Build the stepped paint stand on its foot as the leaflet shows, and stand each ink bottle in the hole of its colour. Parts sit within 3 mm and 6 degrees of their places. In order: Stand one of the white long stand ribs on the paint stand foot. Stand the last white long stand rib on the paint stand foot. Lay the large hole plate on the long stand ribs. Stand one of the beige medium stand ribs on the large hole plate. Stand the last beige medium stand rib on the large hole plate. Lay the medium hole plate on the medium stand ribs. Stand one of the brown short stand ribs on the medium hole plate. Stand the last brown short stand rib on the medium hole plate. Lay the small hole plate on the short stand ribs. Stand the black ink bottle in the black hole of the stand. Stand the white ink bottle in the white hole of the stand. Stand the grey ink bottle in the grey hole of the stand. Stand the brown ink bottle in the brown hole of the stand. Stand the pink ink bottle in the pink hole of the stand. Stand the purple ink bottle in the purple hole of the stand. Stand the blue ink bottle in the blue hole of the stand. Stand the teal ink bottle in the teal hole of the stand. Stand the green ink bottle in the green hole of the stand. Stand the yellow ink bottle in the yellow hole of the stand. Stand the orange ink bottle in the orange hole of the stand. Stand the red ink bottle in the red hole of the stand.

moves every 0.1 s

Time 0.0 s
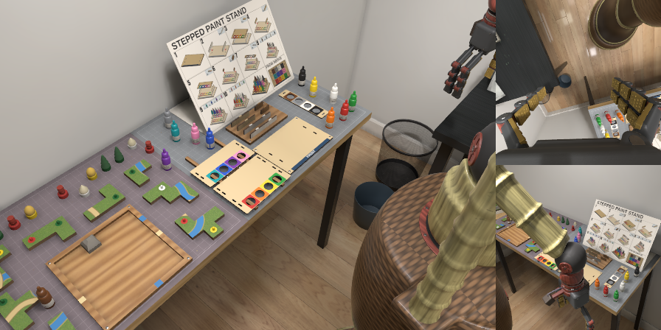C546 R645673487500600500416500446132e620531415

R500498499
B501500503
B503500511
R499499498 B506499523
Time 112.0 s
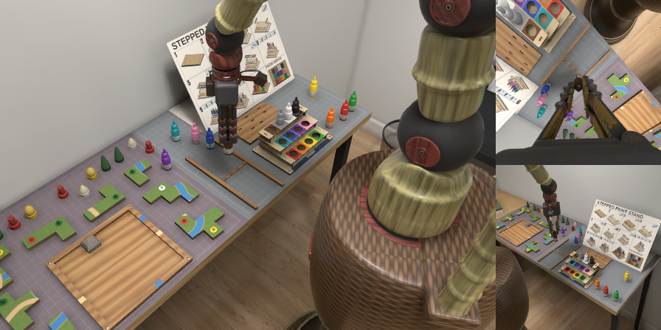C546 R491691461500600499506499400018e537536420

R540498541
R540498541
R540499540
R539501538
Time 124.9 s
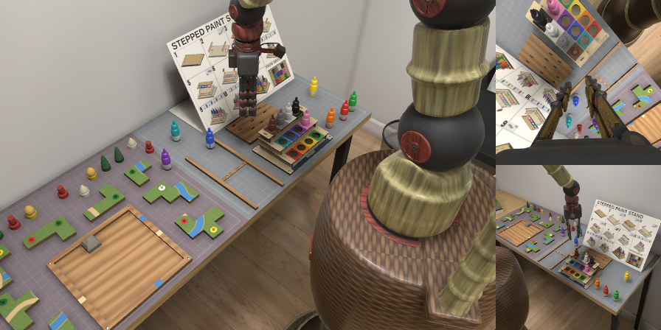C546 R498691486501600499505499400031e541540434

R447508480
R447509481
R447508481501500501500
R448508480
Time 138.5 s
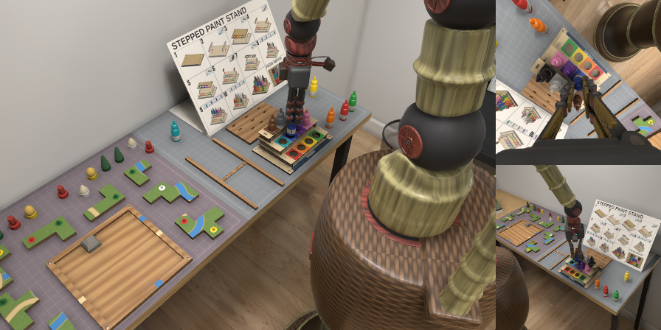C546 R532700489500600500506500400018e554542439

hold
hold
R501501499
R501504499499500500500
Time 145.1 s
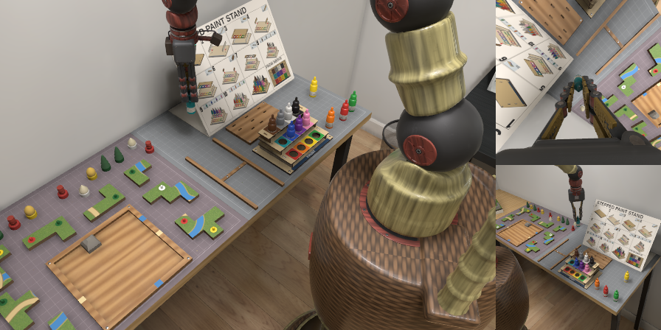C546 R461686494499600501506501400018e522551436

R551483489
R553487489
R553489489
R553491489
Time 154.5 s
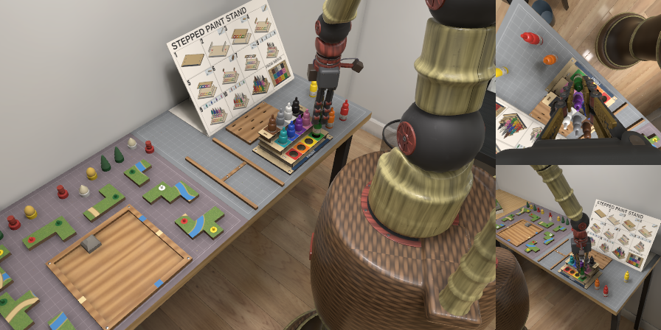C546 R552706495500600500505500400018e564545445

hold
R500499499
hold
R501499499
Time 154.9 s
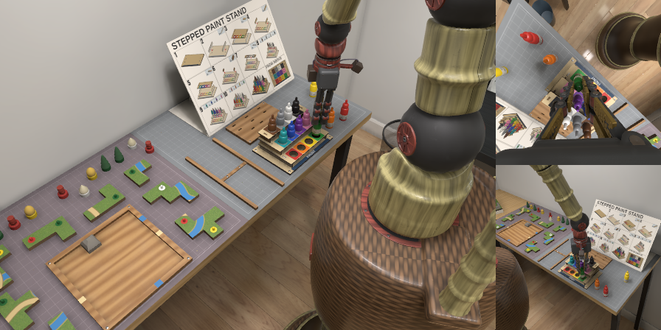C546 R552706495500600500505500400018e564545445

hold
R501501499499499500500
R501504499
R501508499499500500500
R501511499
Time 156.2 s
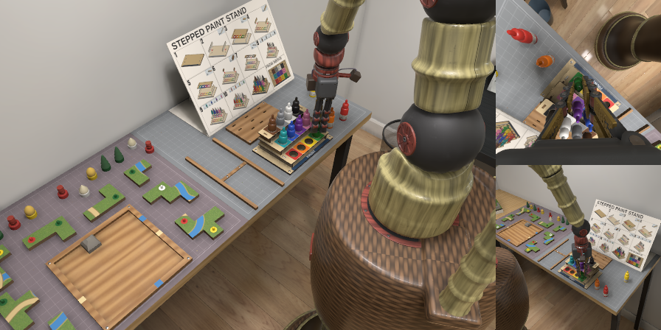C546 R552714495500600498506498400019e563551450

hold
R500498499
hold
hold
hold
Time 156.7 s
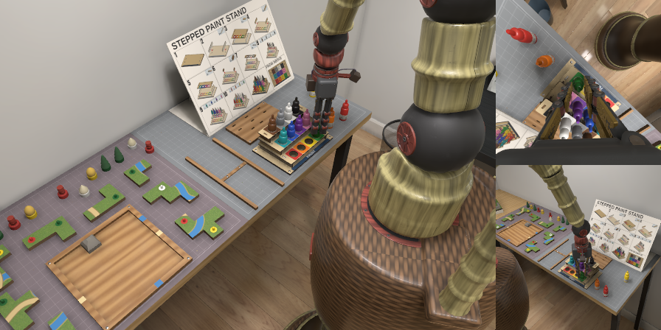C546 R552714495500600498506498400026e563551450

R501488499
R501477499
R501472501
R501475505500500500505
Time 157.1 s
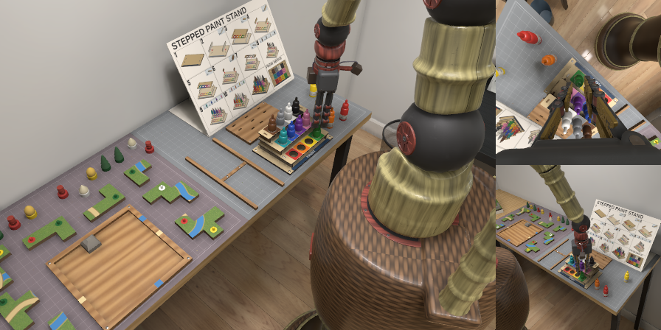C546 R552707495500600499506499400026e564546446

R502482522
R503488539
R504494550500500500500
R504496554
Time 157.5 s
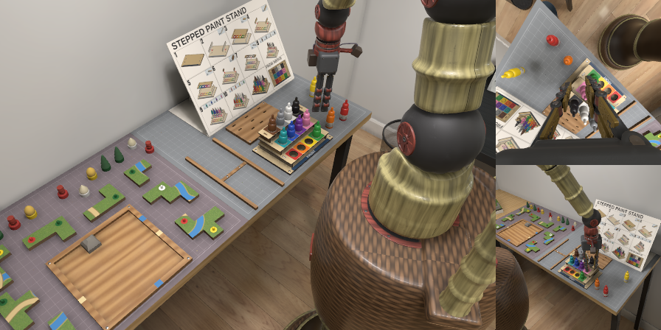C546 R553702510500600498506498400031e565548451

R504497553
R505498553
R504499554502500500500
R504500554
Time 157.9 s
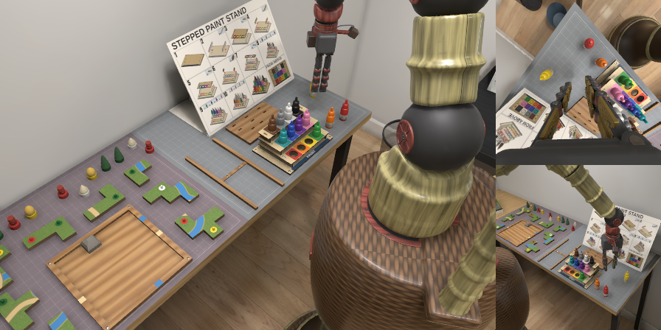C546 R554702533500600498506498400031e566557462

R504502551
R504504545
R503506530
R501506516
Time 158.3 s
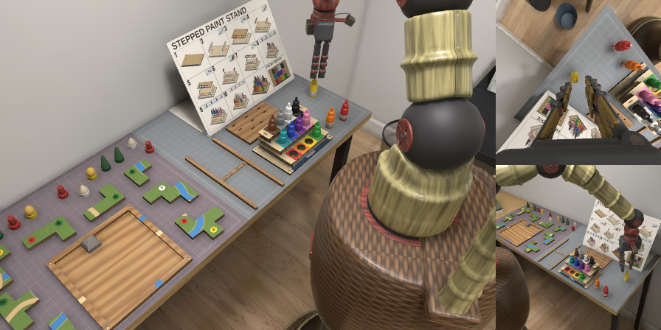C546 R556704552500600498506498400031e567568472

R501504504
R501502500
hold
hold
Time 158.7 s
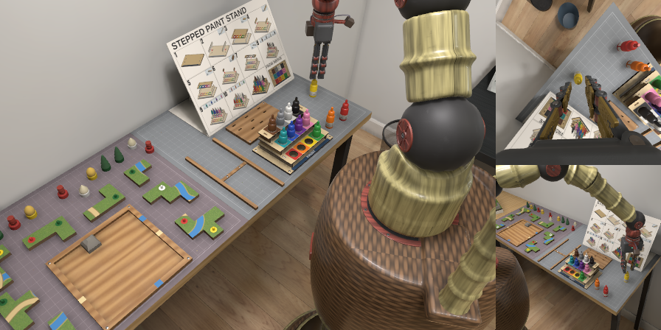C546 R556706553500600499506499400031e567570473

hold
hold
R500506498
R500515498
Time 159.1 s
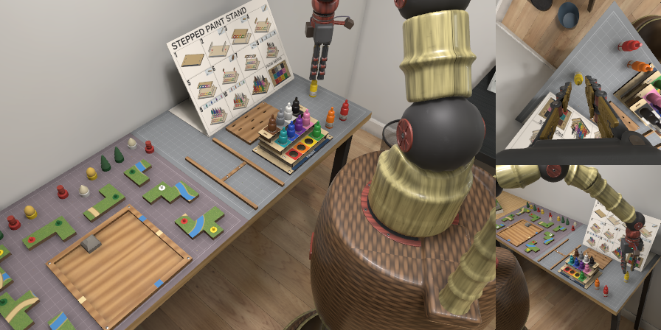C546 R556708553500600499506499400031e566570473

R500520499
R500517501501500500483
R501511499
hold
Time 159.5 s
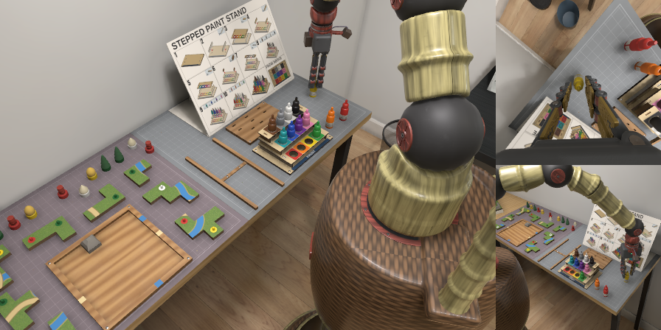C546 R556715554500600500506500400031e566575476

R501498498
hold
hold
hold
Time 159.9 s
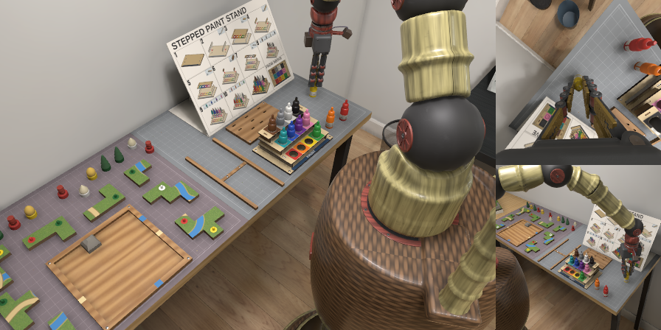C546 R556715553500600500506500400018e566575476

hold
hold
R501487499
R501474499
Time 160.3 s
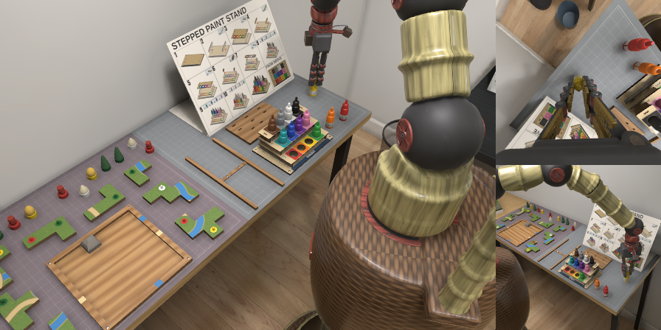C546 R556713553500600500506500400018e566574475

R500457498
R500450493
R498451481
R496459466
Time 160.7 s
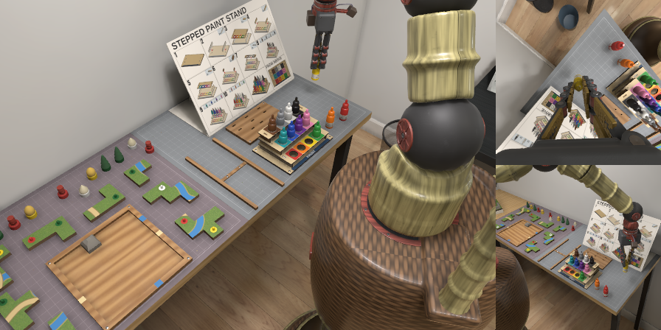C546 R555694548500600501506501400018e567561468

R493470454
R492477447
R492485443
R493488443
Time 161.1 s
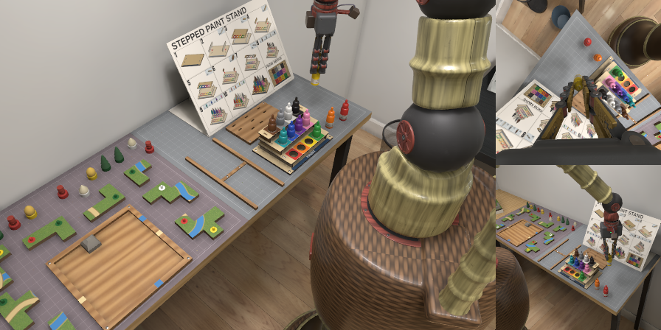C546 R552686530500600501506501400018e566546452

R493492442
R493494442
R492499442
R492505444
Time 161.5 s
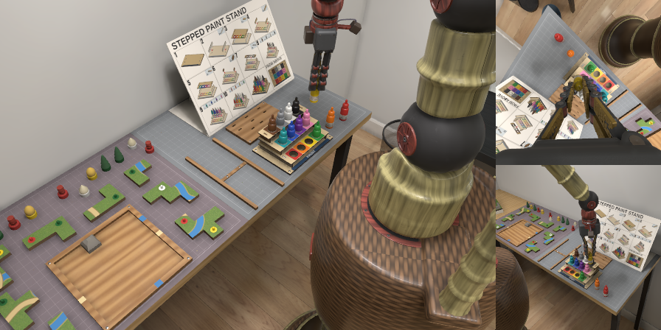C546 R548684503501600501506501400018e565536437

R493518449
R495529459
R497537475499500501500
R500538489
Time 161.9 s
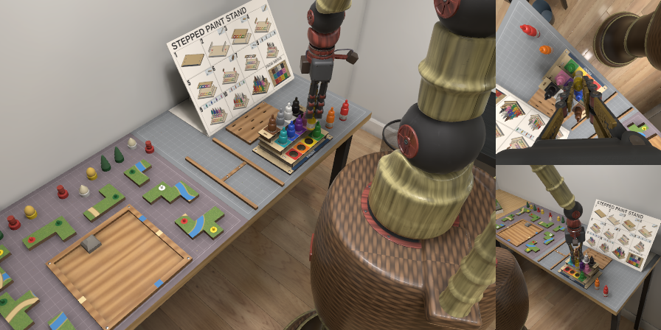C546 R546697489500600500506500400018e563538435

R501530496
R501519499
R501509498
R501503497
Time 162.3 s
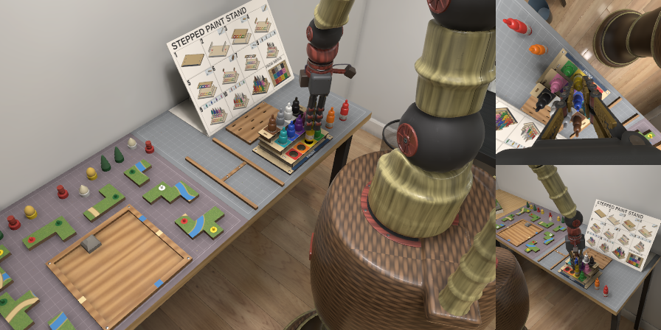C546 R546706488500600500506500400018e561544441

R500500499
hold
hold
hold
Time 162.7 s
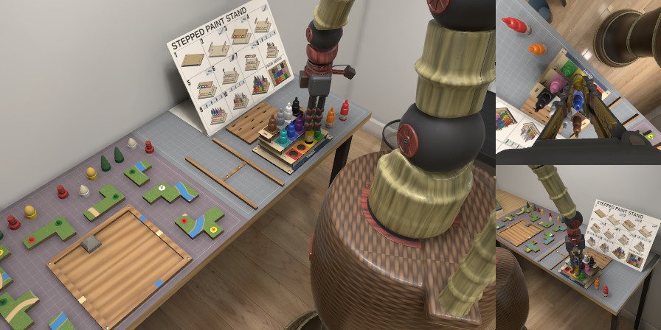C546 R546706488500600500506500400018e561544442

R501499499499500500500
R501502499498500499500
R501506499
R501510499
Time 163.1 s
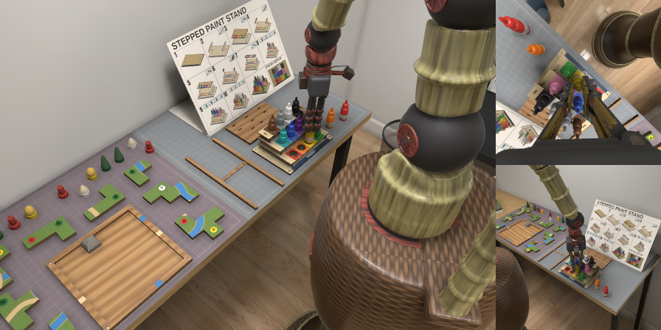C546 R546708489501600498506498400018e560546443

R501512499
R501511499
R501508499
R501504498500500500510
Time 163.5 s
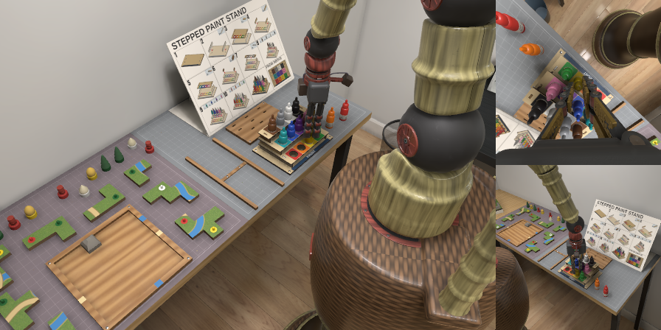C546 R546713489501600498506498400018e559549446

R500500499500500500508
R500499499
R501499499
hold
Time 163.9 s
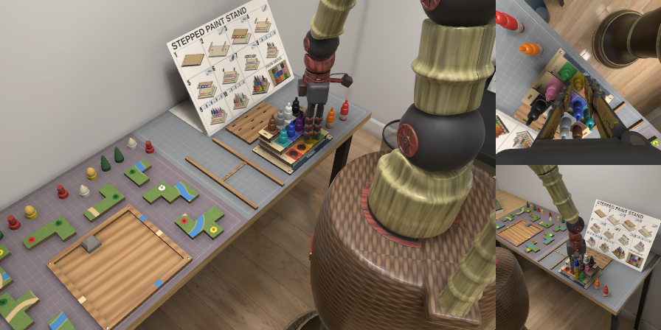C546 R546713489501600498506498400026e559550447

hold
hold
hold
R500488499
R501477499
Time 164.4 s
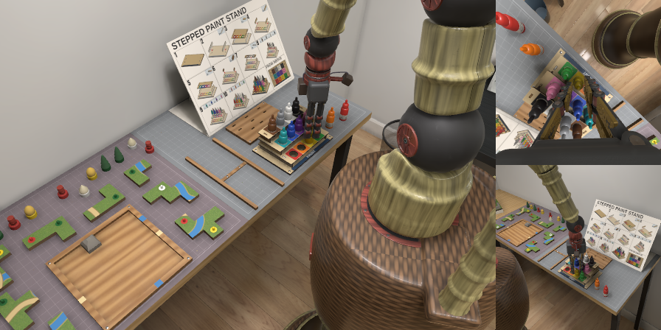C546 R546711489501600498506498400026e559549446

R502468501
R506467504500500500506
R514473517501500500500
R523484529
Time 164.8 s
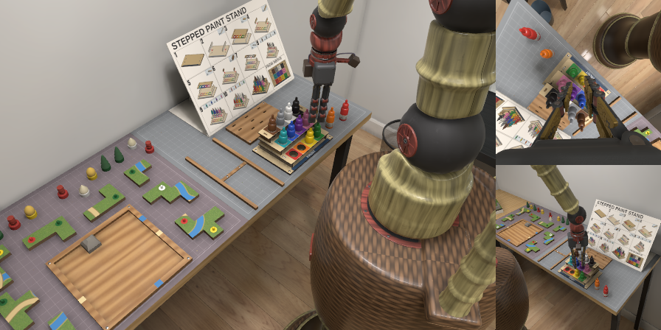C546 R550699493501600499506499400028e563541440

R529496537500500501500
R531504540
R530509537501500500500
R525510531
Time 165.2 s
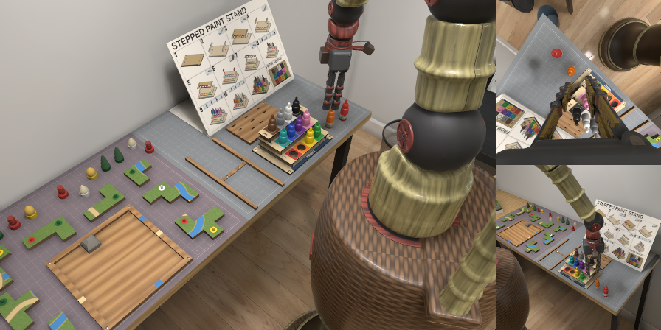C546 R561701508499600498506498400032e570546449

R516510518
R508509507
R502507501
R501504499
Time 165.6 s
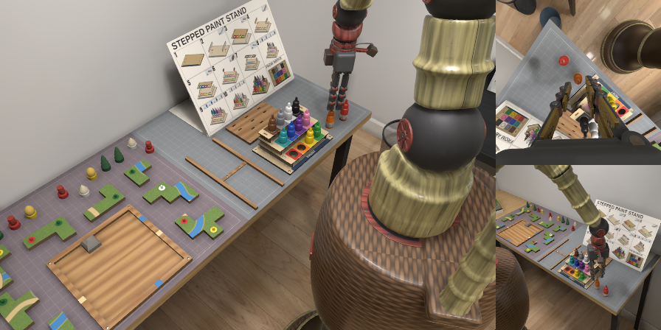C546 R565706513500600499506499400032e571551454

hold
R501499499501500500500
hold
hold
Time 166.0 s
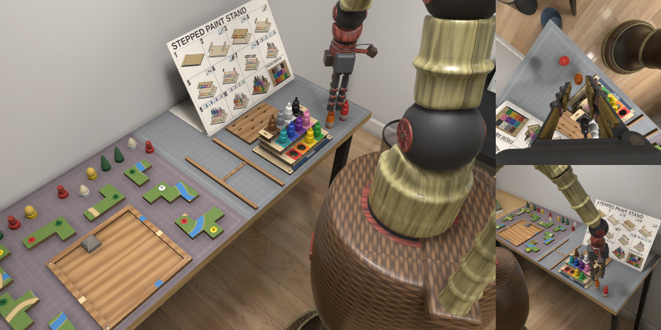C546 R565706513500600500506500400032e571551454

R500506499
R500515499
R501520498
R501518498500500500482
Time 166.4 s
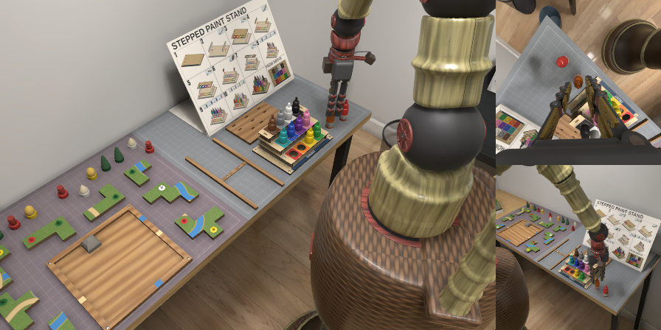C546 R565712513500600499506499400032e571555457

R501510499
R500503499
hold
hold
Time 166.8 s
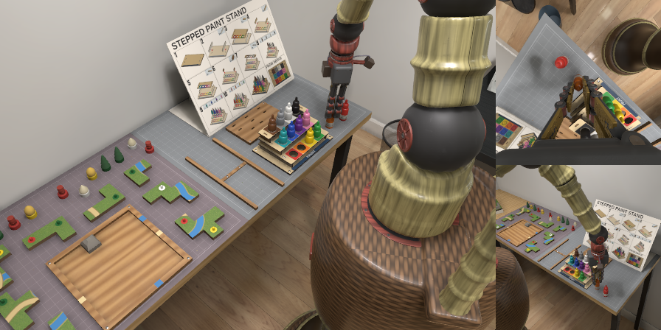C546 R565715513500600500506500400018e571557458

R501498499
hold
hold
hold
R501488499
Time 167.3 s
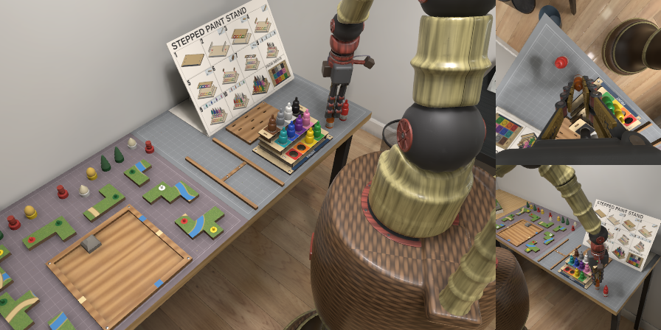C546 R565715513500600500506500400018e571557458

R501477499
R500464499
R499458495
R493459488
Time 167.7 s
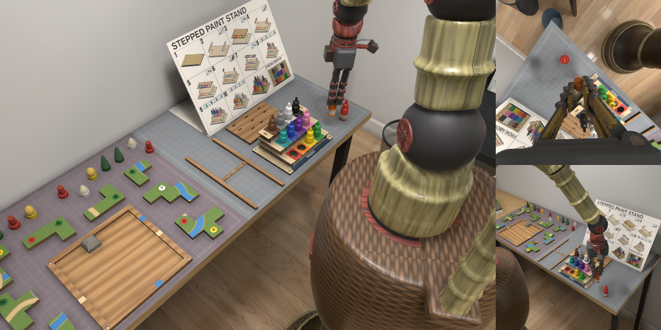C546 R564700513500600500506500400018e571548451

R485467479
R476477469
R471483463
R469489458
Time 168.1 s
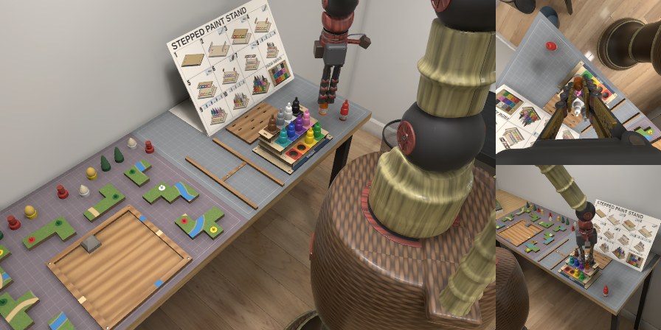C546 R556692502501600500506500400018e567539440

R469492458
R470498458
R472503463
R481511474
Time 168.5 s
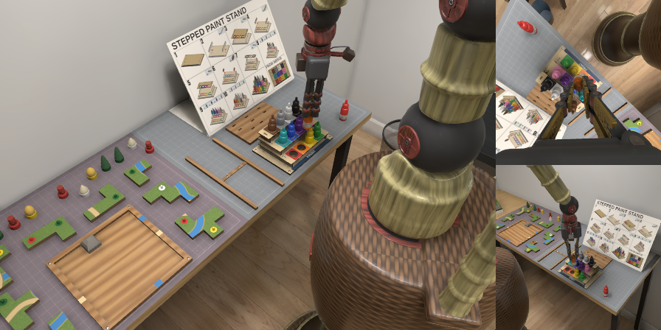C546 R542691484501600500506500400018e562535430

R491519486
R498525495
R500527499
R501522498
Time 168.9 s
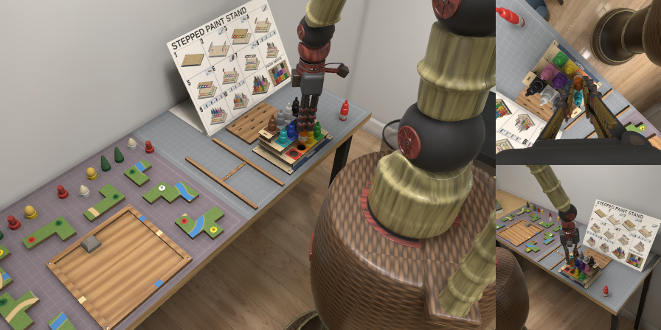C546 R540702482500600499506499400018e558540435

R501514497
R500506498
R501503498
hold
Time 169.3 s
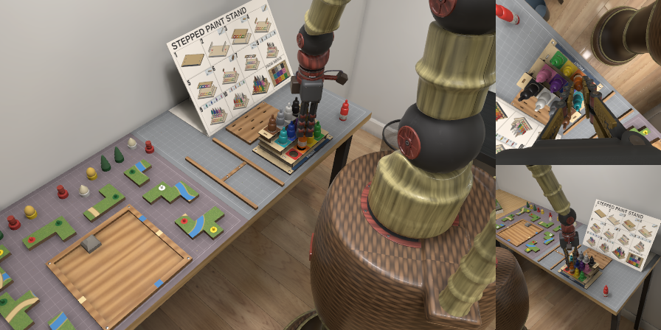C546 R540706481500600500506500400018e557543438

R501499500
hold
hold
R500500498
R500503498499500500500
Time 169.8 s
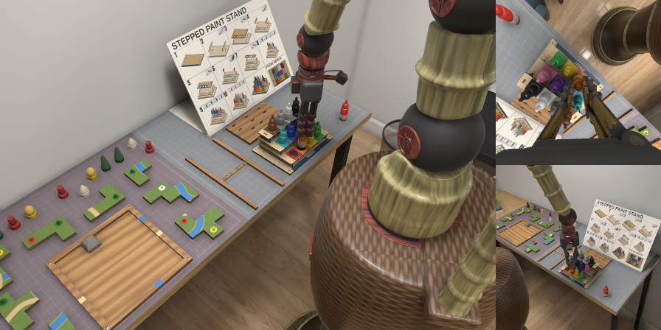C546 R540706482500600500506500400018e557543438

R500507499
R500510500
R501512499
R501511499
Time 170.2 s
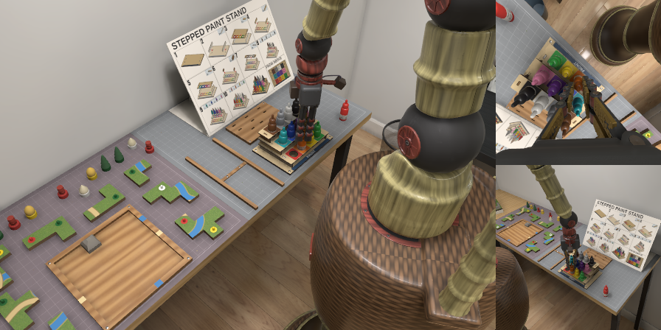C546 R540710482500600498506498400018e556547441

R501507499
R501503498500500500510
R500500499500500500508
R500500499
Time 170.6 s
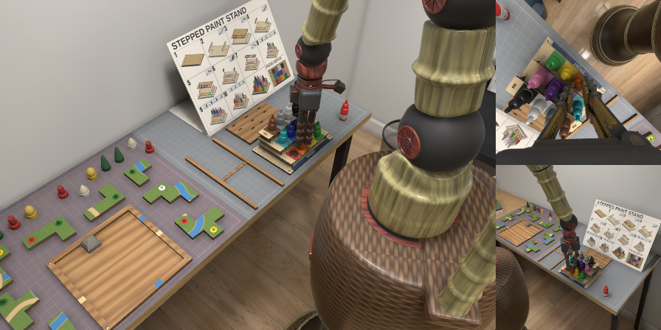C546 R540713482500600498506498400018e555548443

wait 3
R501498499
hold
R501498499
hold
hold
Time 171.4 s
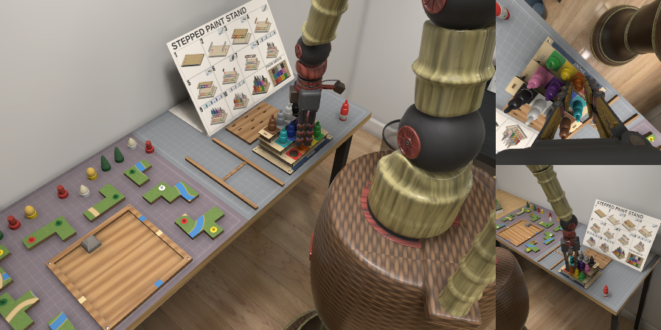C546 R540713482500600498506498400026e555549443

R501488499
R501478499
R502470501
R506471504500500500506
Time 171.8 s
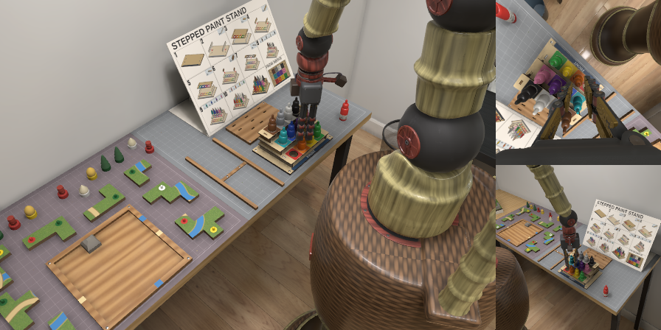C546 R540708482500600498506498400026e557544439

R516476516
R527484527500500500500
R534492536
R536497539
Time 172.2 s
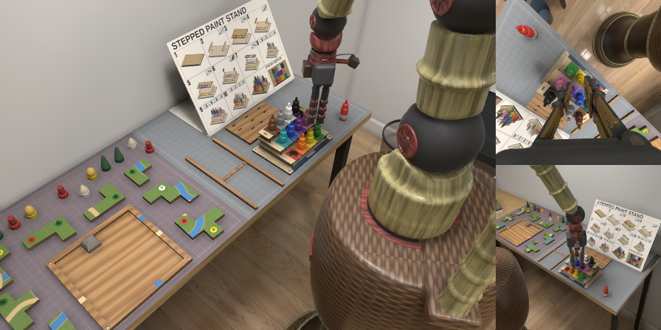C546 R550699492500600499506499400030e564541440

R537500539
R537501538
R537502538502500499500
R536503538
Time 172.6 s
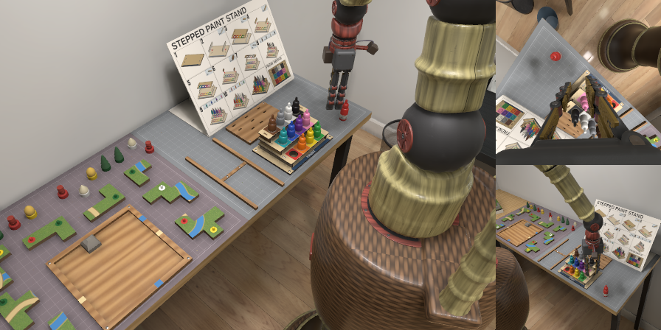C546 R565700509500600499506499400032e572546449

R534506534
R529508530
R519509520
R510508510
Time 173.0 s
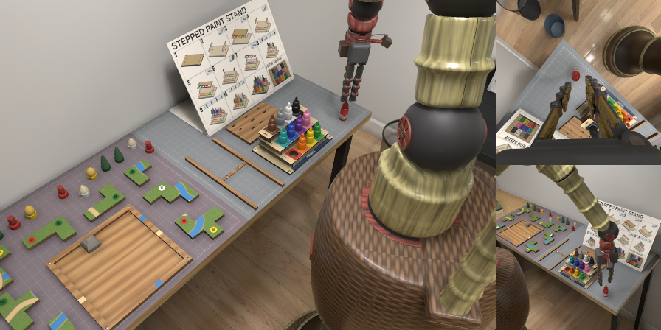C546 R576704522500600499506499400032e578552457

R503504502
R501502499
hold
hold
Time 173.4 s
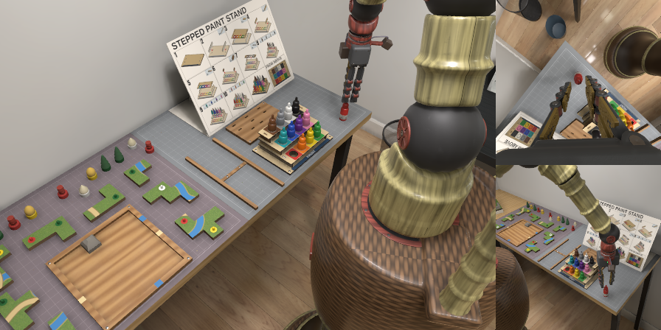C546 R577706523500600500506500400032e578554458

hold
hold
R500507499
R500516499500500501500
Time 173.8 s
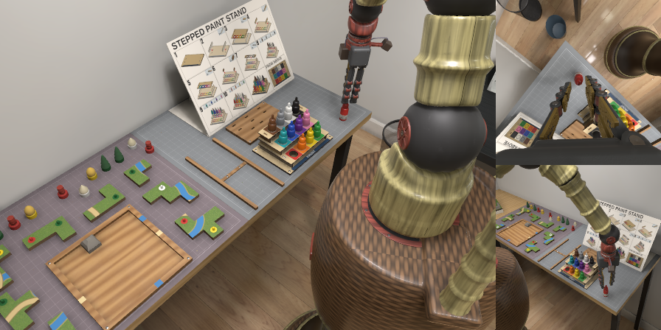C546 R577708523500600500506500400032e578554459

R501521498
R501519499500500501482
R501511498
R501503498
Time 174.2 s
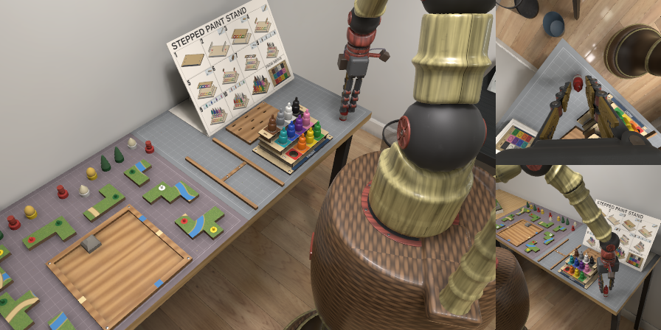C546 R577715523499600499506499400032e578560463

R501498500
hold
hold
hold
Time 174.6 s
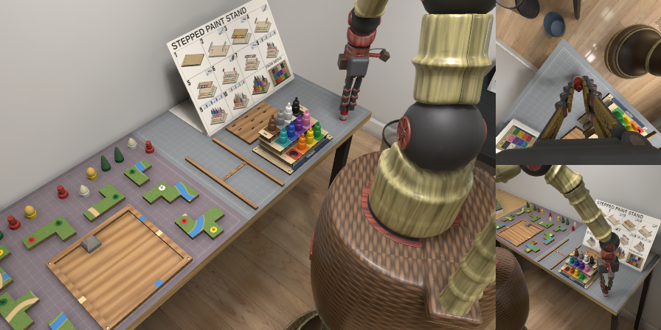C546 R577715523499600499506499400018e578560463

hold
hold
R500486498
R500473498
R500461498
